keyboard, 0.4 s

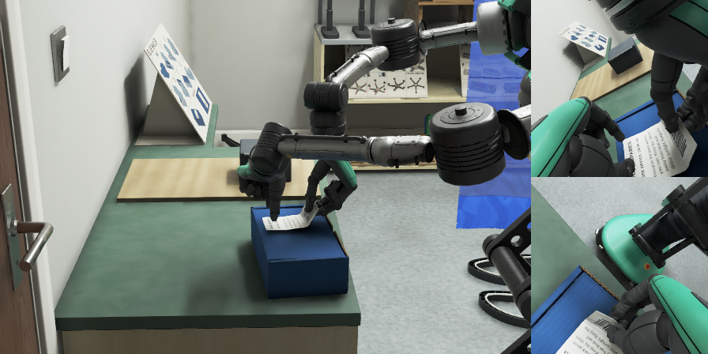R 87 583 1402, -52 85 -12, 83 53 18, 0, tips 16 39 123, 24 51 125, 7 48 123, -11 43 55, -22 42 50. L 7 576 1390, 4 98 22, 22 20 -95, 13, tips 15 -26 124, 15 -66 126, 6 -44 74, -10 -40 66, -22 -39 60. Base. Camera 682, 0 35 94, 100 1 0

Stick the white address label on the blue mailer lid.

L> d3 f14 s3 k8 e4 l5
